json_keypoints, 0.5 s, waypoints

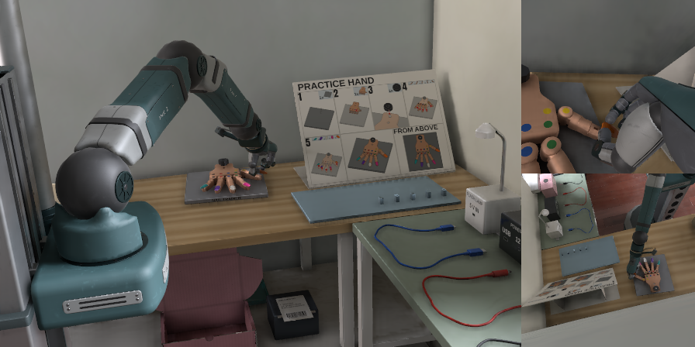R 429 671 34, -12 30 -95, 77 63 10, 3, tips 18 33 106, 18 59 108, 6 43 69. Base. Camera 167 -940 591, 15 93 -32, 98 -18 -6
{"arm": {"points": [443.7, 635.8, 147.6, 420.7, 664.1, 32.8, 438.3, 678.5, 35.1], "thumb": [18.1, 33.3, 106.0], "index": [18.2, 58.9, 107.6], "middle": [6.3, 43.5, 69.3]}, "base": [0.0, 0.0, 0.000]}

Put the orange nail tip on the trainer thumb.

{"arm": {"points": [434.2, 643.5, 144.5, 411.4, 671.9, 29.7, 428.5, 685.9, 31.9], "thumb": [17.6, 33.7, 106.1], "index": [18.3, 57.2, 106.9], "middle": [6.2, 43.5, 70.1]}, "base": [-0.2, 0.0, 0.000]}
